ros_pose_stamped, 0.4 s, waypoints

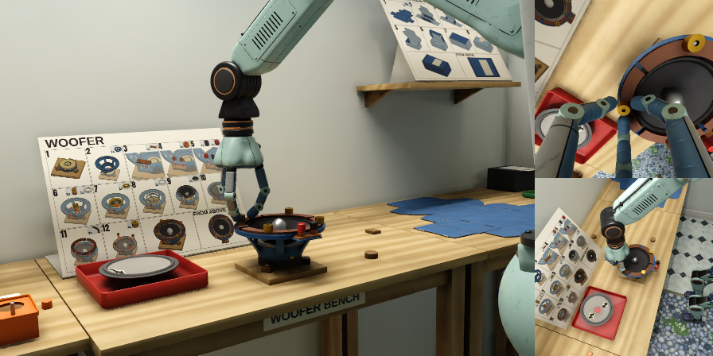R 533 193 113, 1 0 -100, -99 -10 -1, 22, tips 0 -19 147, 17 9 146, -16 9 147. Base. Camera -349 746 321, 81 -57 -14, -58 -82 -3
pose: {position: {x: 0.5330, y: 0.1926, z: 0.1129}, orientation: {x: -0.742, y: 0.671, z: -0.003, w: 0.001}}
gripper: {position: 0.0223}
thumb: {thumb_x: 0.0000, thumb_y: -0.0192, thumb_z: 0.1466}
index: {index_x: 0.0168, index_y: 0.0094, index_z: 0.1464}
middle: {middle_x: -0.0164, middle_y: 0.0095, middle_z: 0.1466}
base: {forward: 0.0000, left: 0.0000, turn_left: 0.000}

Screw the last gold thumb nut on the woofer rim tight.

pose: {position: {x: 0.5325, y: 0.1924, z: 0.1135}, orientation: {x: -0.735, y: 0.678, z: -0.003, w: 0.002}}
gripper: {position: 0.0000}
thumb: {thumb_x: 0.0000, thumb_y: -0.0122, thumb_z: 0.1467}
index: {index_x: 0.0102, index_y: 0.0060, index_z: 0.1465}
middle: {middle_x: -0.0106, middle_y: 0.0058, middle_z: 0.1467}
base: {forward: 0.0001, left: 0.0005, turn_left: 0.000}
